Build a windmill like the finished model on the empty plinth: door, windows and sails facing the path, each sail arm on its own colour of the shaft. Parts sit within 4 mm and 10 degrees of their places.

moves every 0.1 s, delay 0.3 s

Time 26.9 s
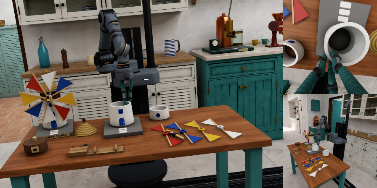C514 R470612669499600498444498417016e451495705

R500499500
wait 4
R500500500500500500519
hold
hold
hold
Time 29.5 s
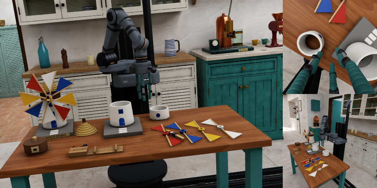C514 R497609674499600500497500400048e466495704

hold
hold
hold
R501505502500500500486
R502511503
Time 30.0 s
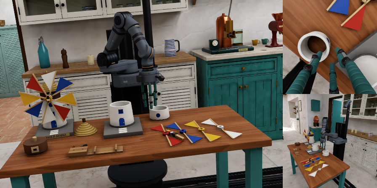C514 R502620676500600500511500401048e474500700

R502518502
R501521501
R500518500
R500513500
R500509500
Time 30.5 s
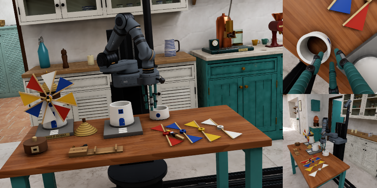C514 R503624677500600500511500401036e476502699

R500505500
hold
hold
R500500500500500500475
hold
